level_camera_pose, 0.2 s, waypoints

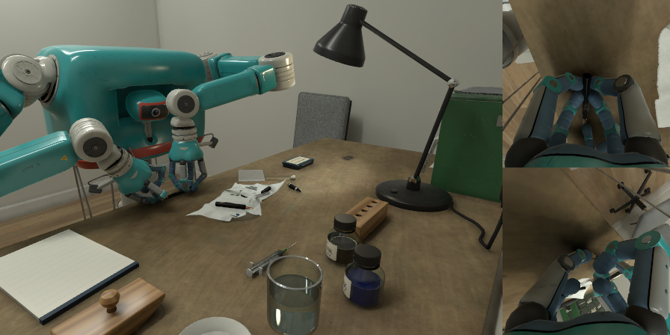R -226 303 708, 38 78 50, 47 -63 62, 6, tips 0 0 123, 19 0 91, 0 20 91, -19 0 91. L -163 302 769, 1 100 -4, 100 -1 -3, 12, tips 0 13 122, 12 0 121, 0 -12 121, -11 0 120. Camera 315, 0 31 95, 100 1 0
R443576427538578550547437562006t500500500i500500500m500500500r500500500 L459575442501600496600499497012t500500500i500500500m500500500r500500500

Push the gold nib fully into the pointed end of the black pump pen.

R444576428538578550547437562006t500499501r500500502 L458576441500600494600500497000t501483489i478499486m502523485r519499489
